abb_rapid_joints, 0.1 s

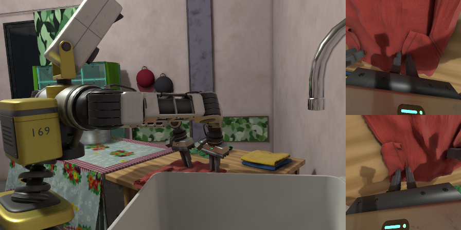R joints 87 17 -110 55 -78 58 -147, 605 -113 22, 17 16 -97, -6 99 15, 14. L joints 71 9 -78 57 66 -73 44, 582 21 22, 20 -15 -97, 8 99 -13, 14. Torso joints 305. Base. Camera -309 -838 400, 68 72 -12, 72 -69 -5
T_ROB_R: MoveAbsJ [86.8,17.4,-110.4,55.0,-77.9,57.7,-147.1], vmax, fine, tool0;
T_ROB_R: g_MoveTo 14.3;
T_ROB_L: MoveAbsJ [70.7,8.9,-77.6,57.4,66.4,-73.4,43.8], vmax, fine, tool0;
T_ROB_L: g_MoveTo 13.8;
Set_torso [305.2];
Set_base [0.0,0.0,0.0];

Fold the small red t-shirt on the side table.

T_ROB_R: MoveAbsJ [86.8,17.0,-110.3,54.8,-77.9,57.8,-146.9], vmax, fine, tool0;
T_ROB_R: g_MoveTo 11.3;
T_ROB_L: MoveAbsJ [70.7,8.4,-77.6,57.0,66.3,-73.3,43.8], vmax, fine, tool0;
T_ROB_L: g_MoveTo 11.3;
Set_base [0.3,0.0,0.0];
